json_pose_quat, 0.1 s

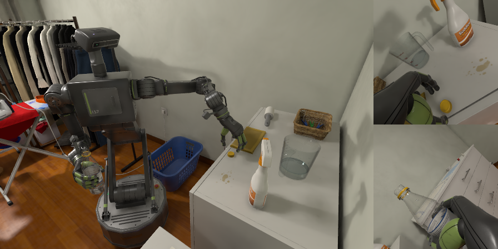R 432 13 43, 42 91 0, 90 -42 7, 25, tips 14 26 123, 21 71 124, 4 63 124, -13 65 121, -28 71 109. L 383 576 55, -1 0 -100, -70 -72 0, 53, tips 15 -13 124, 24 -81 126, 6 -81 125, -10 -40 66, -21 -39 59. Camera 1033 276 562, -86 13 -49, 17 99 -3
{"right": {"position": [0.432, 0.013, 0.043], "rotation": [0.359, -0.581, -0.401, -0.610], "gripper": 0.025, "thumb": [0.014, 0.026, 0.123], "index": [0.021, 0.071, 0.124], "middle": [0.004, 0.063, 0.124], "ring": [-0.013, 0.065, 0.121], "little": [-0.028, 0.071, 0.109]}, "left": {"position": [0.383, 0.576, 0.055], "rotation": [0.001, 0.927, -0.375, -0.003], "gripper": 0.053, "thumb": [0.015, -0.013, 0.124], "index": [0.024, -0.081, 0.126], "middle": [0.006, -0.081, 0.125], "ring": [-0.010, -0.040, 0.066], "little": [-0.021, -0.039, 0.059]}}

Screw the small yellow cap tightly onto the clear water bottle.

{"right": {"position": [0.431, 0.014, 0.043], "rotation": [0.360, -0.581, -0.401, -0.610], "gripper": 0.010, "thumb": [0.015, 0.057, 0.112], "index": [0.021, 0.055, 0.121], "middle": [0.004, 0.055, 0.121], "ring": [-0.012, 0.059, 0.119], "little": [-0.027, 0.067, 0.108]}, "left": {"position": [0.381, 0.576, 0.034], "rotation": [0.001, 0.927, -0.375, -0.002], "gripper": 0.046, "thumb": [0.015, -0.017, 0.124], "index": [0.024, -0.076, 0.126], "middle": [0.006, -0.076, 0.125], "little": [-0.022, -0.039, 0.059]}}
